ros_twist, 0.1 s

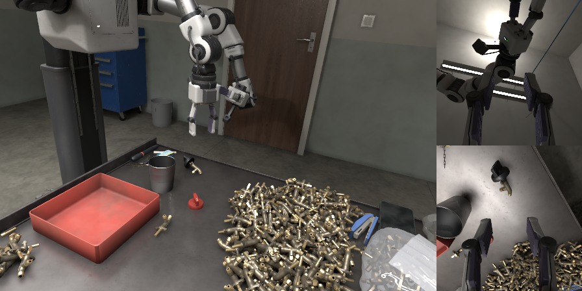R 596 -153 154, 0 1 -100, 59 80 1, 47. L 588 17 228, 0 -94 34, 98 -7 -21, 40. Camera 954 -837 459, -37 83 -42, 90 43 7

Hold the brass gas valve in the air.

right_twist: {linear: {x: -0.030, y: 0.011, z: -0.016}, angular: {x: 0.08, y: 0.03, z: -1.06}}
right_gripper: {position: 0.061}
left_twist: {linear: {x: 0.000, y: 0.000, z: 0.000}, angular: {x: 0.00, y: 0.00, z: 0.00}}
left_gripper: {position: 0.040}
